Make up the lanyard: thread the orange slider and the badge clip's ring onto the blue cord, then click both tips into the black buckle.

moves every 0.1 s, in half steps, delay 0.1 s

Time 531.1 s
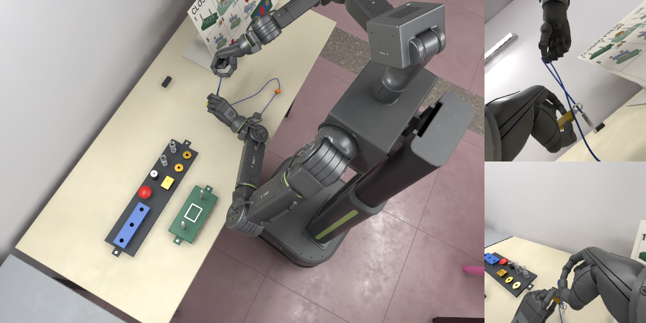C569 R503774425479574436405500531000t515533591i518542592m506538553r492536547l482535543e596737490 L494803419428547551539588473005t515474590i515450592m506462553r492464547l482465543e524788317

R520528507501500499500e514510505 L495502482
R515530510e514512505 L494504476
R512530513e513512504 L493504475
R509530514e511514502 L494504476
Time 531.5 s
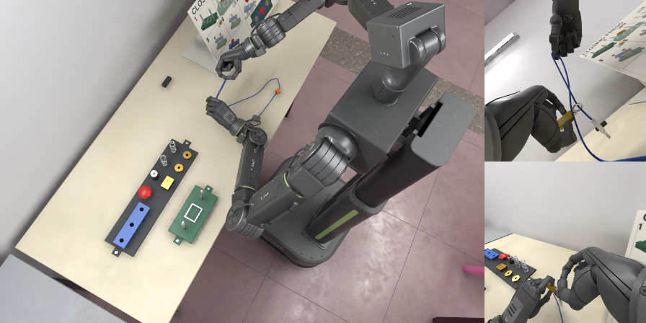C569 R507780427480575437405500531000t515533591i518542592m506538553r492536547l482535543e600740491 L493804416428547551538588473005t515474590i515450592m506462553r492464547l482465543e524786314

R508526512e507508501 L496504478
R506522511 L498502482
L498502487
R503506503
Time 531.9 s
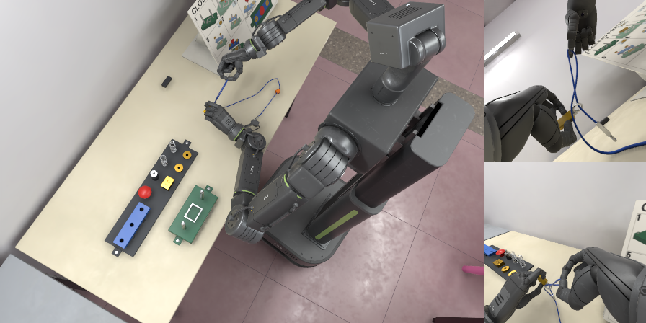C569 R508784429480575437405500531000t515533591i518542592m506538553r492536547l482535543e601742492 L492805412428547551538589473005t515474590i515450592m506462553r492464547l482465543e524785311

hold
hold
hold
hold
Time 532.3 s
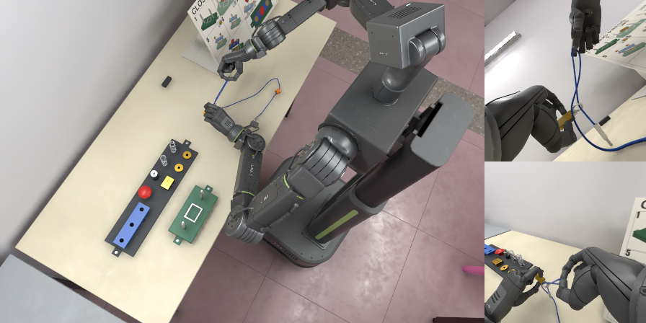C569 R508785429480575437405500531000t515533591i518542592m506538553r492536547l482535543e601742492 L492805412428547551538589473005t515474590i515450592m506462553r492464547l482465543e524785311

hold
hold
hold
hold
